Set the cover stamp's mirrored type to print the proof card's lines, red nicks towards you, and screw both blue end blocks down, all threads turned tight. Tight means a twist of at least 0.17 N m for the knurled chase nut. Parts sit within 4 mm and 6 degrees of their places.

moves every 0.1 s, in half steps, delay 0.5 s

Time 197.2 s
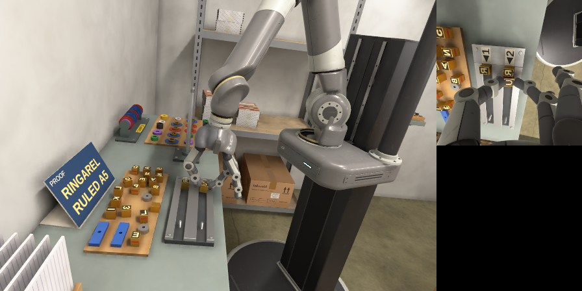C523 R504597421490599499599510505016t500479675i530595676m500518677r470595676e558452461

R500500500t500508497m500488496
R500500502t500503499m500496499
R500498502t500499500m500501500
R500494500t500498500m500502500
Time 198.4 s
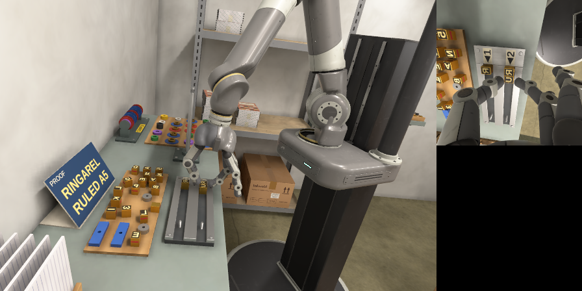C523 R503595421490600499599510504021t500476675i530595676m500521678r470595676e560451461

R423500423495586495500i500510492r500506495
R426502426494582497500
R438508440494566499500r500502498
R456514457494548499500r500503497
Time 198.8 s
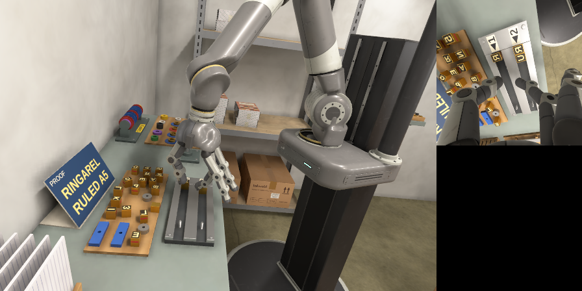C523 R491592409496600502592505461025t500475675i530614666m500523678r470613666e549456457

R477512478496526501500
R493506495
R500500500498500502500r500504496
hold
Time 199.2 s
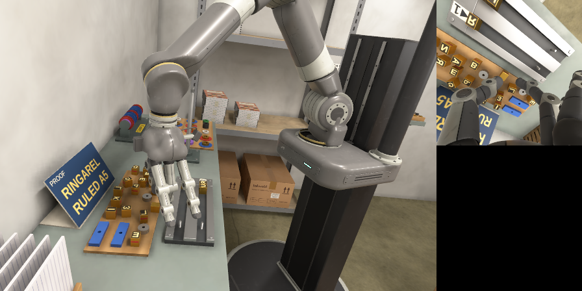C523 R474592392501600499549499413026t500475675i530624658m500524678r470622659e534466447

hold
hold
R502512500
R502524500500498500500
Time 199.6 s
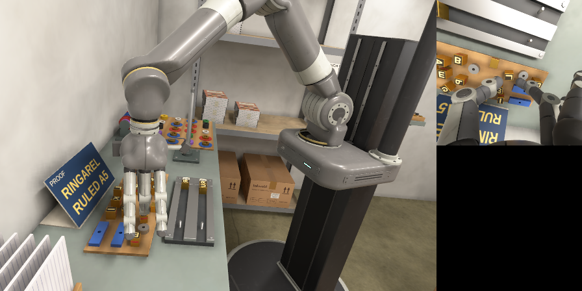C523 R468594386501600497527497404026t500475675i530625657m500524678r470622659e529470442

R500524500
R500518500t500503500m500497500r500503498
R500512500t500504500m500496500
hold
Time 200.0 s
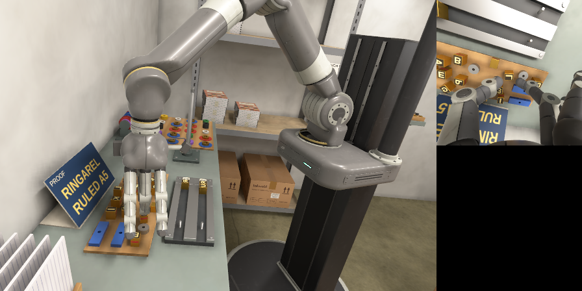C523 R468594386501600496527496404026t500475675i530625657m500524678r470622659e529470443

Rt500501500m500499500
Rt500503499i500498502m500494498r500499501
Rt500507497i500494505m500487495r500493506
R500494502t500511496i500493506m500482493
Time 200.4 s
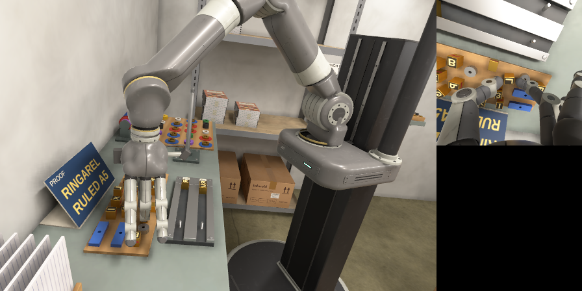C523 R468599386501600496528496404025t500475675i530625657m500523678r470623659e527472442

R500474502i500492506m500484494r500492506
R504456503500498500500t500511496i500492506m500484494r500492506
R515458510502484500500i500492506r500492506
R531472525504466501500i500492505r500492505
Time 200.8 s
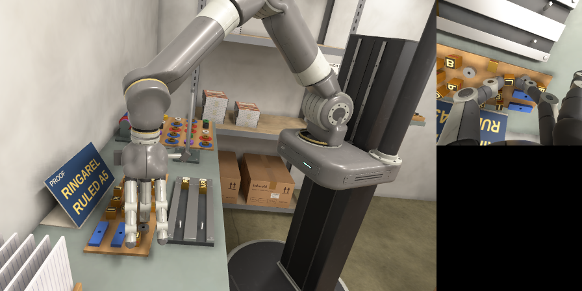C523 R468600386501600496528496404019t500478675i530624658m500520677r470624658e527472442

R554486545506442503500i500492505r500492505
R573494562507422505500i500492505r500492505
R582498569507412507500i500492505r500492505
R584500570507410507500i500493504r500492504
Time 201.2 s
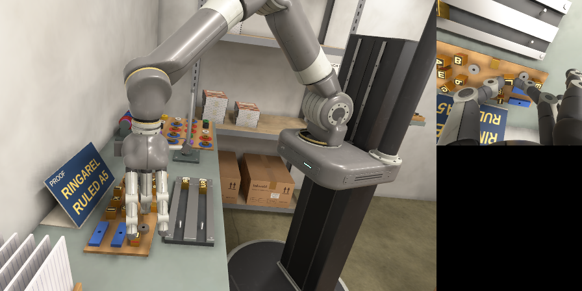C523 R469593386501600496530496405017t500478675i530614666m500518677r470614666e529470443

R584500572505412507500
R579500567503416507500
R561506552503434505500i500498501r500497501
R539514534502458502500
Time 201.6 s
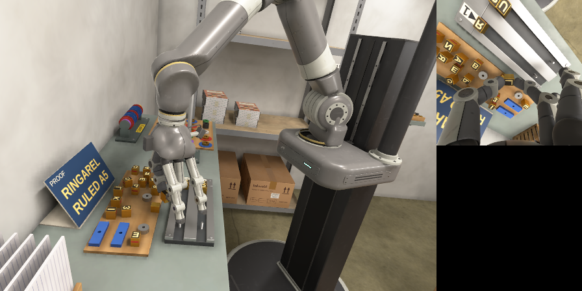C523 R482591397498600501572502431017t500478675i530604672m500518677r470604672e538462449

R518520515500480500500
R505522505
R500516500
hold
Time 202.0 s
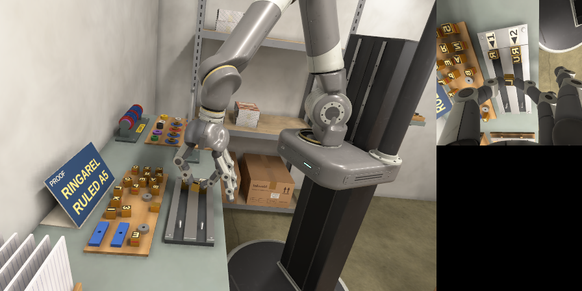C523 R500591412491600500599509490017t500479675i530599675m500518677r470597675e556452458

hold
hold
hold
R500504500
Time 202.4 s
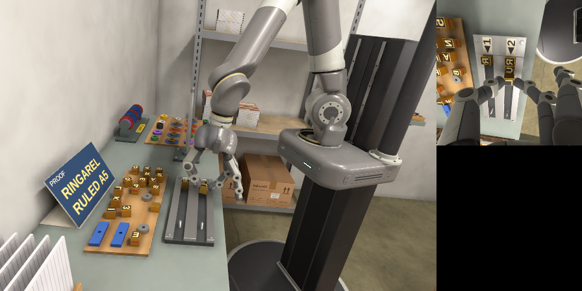C523 R503596416490600499599510504016t500479675i530598675m500518677r470595676e558451459

R502508502
R504508503
hold
R502502500
R502504502500498500500
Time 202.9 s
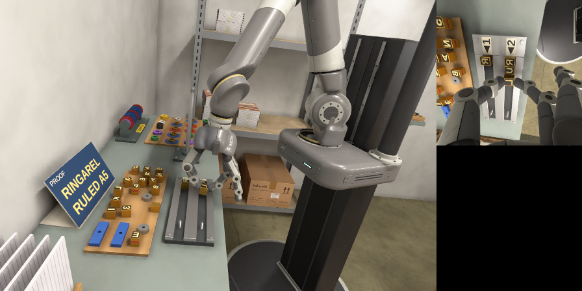C523 R503596416490600499599510503016t500479675i530598675m500518677r470595676e557452459

R500504502
R500504502
hold
hold
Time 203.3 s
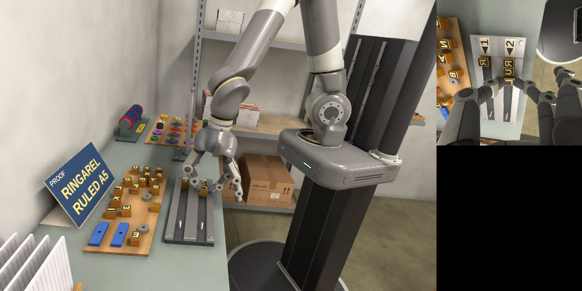C523 R504597416490600499599510503016t500478675i530598675m500518677r470595676e556452459

hold
Rt500506498m500492497
R502500502t500501500m500499500
Rt500498500m500501500
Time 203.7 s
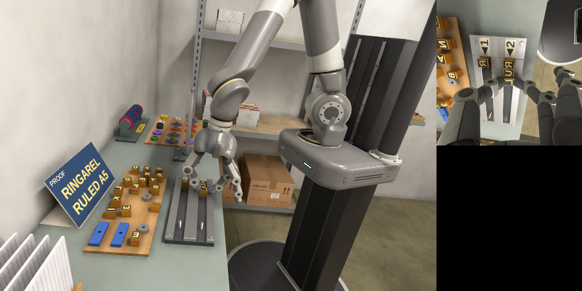C523 R504598416490600499599510504016t500478675i530598675m500518677r470595676e556452459

R500496502t500498500m500502500
R500484500
R498474498
R489472492i500508496m500501500r500508496
R474476486500500498500t500499500i500516491m500502500r500517491
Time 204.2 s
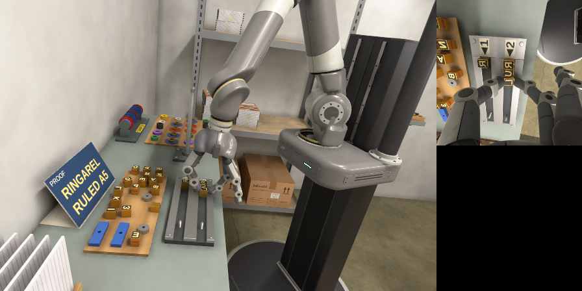C523 R504598416490600499599510504019t500478675i530598675m500520678r470595676e556452459

R450486470501498496500t500498501i500515490r500517490
R430496457501496494500i500510493m500502501r500516489
R417502449501494494500i500506495r500514490
R410500444501494494500i500513490
